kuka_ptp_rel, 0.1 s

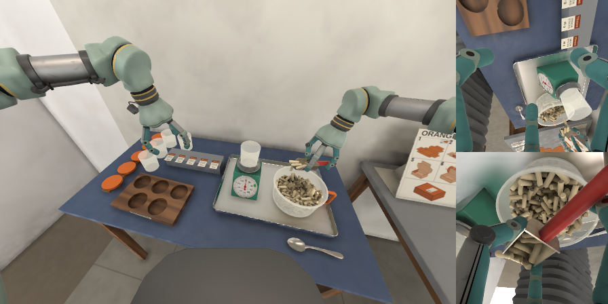R joints 114 50 -123 81 -81 89 -24, 534 -317 967, -5 29 -95, -95 -32 -5, 84, tips 0 -15 148, 62 34 146, -53 39 146. L joints 120 40 -107 99 -96 95 33, 514 183 1069, 10 -15 -98, 99 13 9, 96, tips 0 56 147, 48 -28 147, -49 -28 147. Torso joints 324. Base. Head 0 40. Camera 111 -1 1368, 76 0 -65, 0 -100 0

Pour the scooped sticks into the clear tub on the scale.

R: GRIP(69.6)
L: GRIP(96.5)
